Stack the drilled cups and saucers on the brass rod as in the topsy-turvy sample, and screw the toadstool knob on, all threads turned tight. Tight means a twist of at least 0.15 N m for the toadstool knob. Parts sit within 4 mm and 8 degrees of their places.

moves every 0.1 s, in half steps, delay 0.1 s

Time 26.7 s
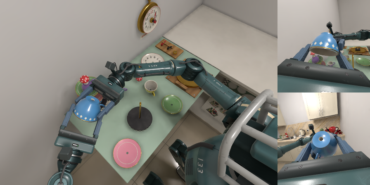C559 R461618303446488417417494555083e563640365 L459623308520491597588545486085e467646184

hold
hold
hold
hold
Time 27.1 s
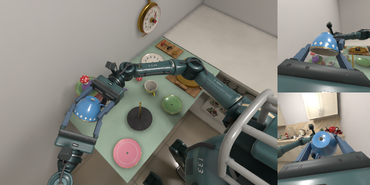C559 R461618303446488417417494555083e563638366 L459623308520491597588545486085e467645183

hold
L500498500500500500520
hold
hold
hold
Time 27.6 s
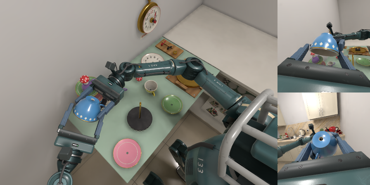C559 R461618303446488417417494555083e563638366 L459622308520491597588546486098e467645184

hold
hold
L499502487
L492504463
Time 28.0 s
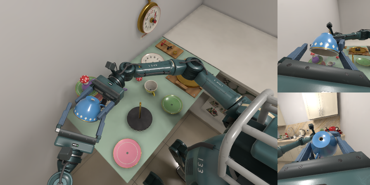C559 R461618303446488417417494555083e563638366 L459622308520491597588545486105e467645184

L489506444
L488506438
R502502500503500497500 L488506438
R503504503510496494500 L488506438
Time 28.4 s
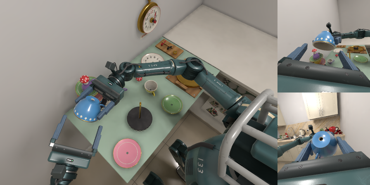C559 R461618303446488417417494555083e563638366 L457624296520491598588545486105e473644175

R511508505519492490500 L483508441497500497500
R520516509524490487500 L473514450490502491500
R533522516528490486500 L462522468480504487500
R544528523528488484500 L458528488473504483500
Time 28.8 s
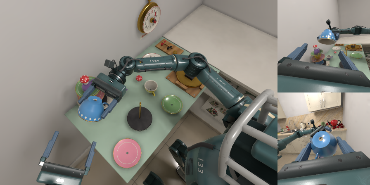C559 R464621305450504414414493550083e564632366 L452626284521495598590541483105e480641167

R558532526528488484500 L459530499470504480495
R565536530528488484500 L461530501468504478500
R572538534528488484500 L467530502468504478488
R576540536528486484500 L471530501468504478500
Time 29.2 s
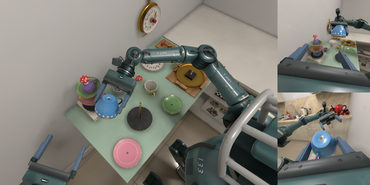C559 R476628311459528413409493541083e572624369 L444633283524514596594522473096e476643172

R579542539528486484500e550470516 L475528500468504480489
R580544544530488485500e552470514 L479528501468506480500
R576542545528488486500e548478514 L485530503468506478488
R564538540524490487500e537486511 L489532502468504478500
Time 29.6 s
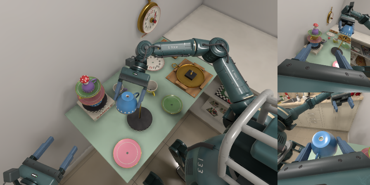C559 R493637320471550419405496531083e582618373 L439639284531531590594500467076e470645180

R552532533519492490500e529488507 L494532501468504480488
R541526528516492492500 L498532500468504480500e480492534
R526516519510494494500 L502534500468504478488e482490533
R512508509505498497500 L506536499468504478500
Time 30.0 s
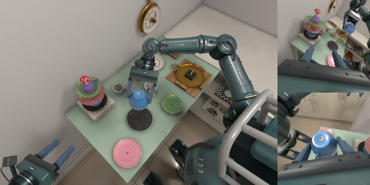C559 R503644327480562425403499525083e589615375 L438646284540546579592477467055e465645188

L510538500468506480488
L515540499468506480500
L521542499468504478488
L525544498468504478500
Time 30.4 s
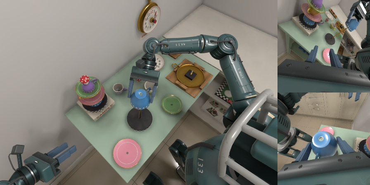C559 R504644327480563425403499525083e590615375 L440654284551556565585455472035e462644194

L530548497468506480491
L533550498468506480500
L538554497468504478497
L542556496468504478500
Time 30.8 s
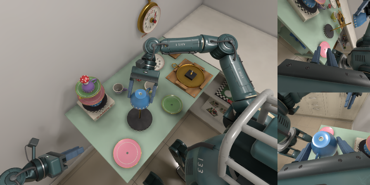C559 R504644327480563425403499525083e590615375 L447665283562561550576437482018e461645199

L547560495468506478500
L551564494468506478500
L555568493468504478500
L559572493470504480500
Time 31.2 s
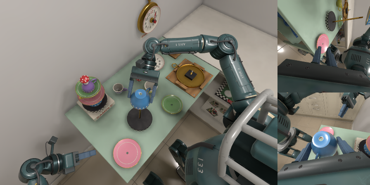C559 R504644327480563425403499525083e590615375 L457678282573559533564423497018e460649202

L555568495472504481500
L549558493475504484500
L534540496484502490500e498506508
L517518498
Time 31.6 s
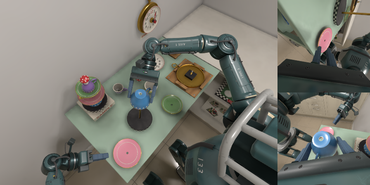C559 R504644327480563425403499525083e590615375 L469692280582554520553416511018e460654203

R500498500
L498498500500500500500
hold
hold
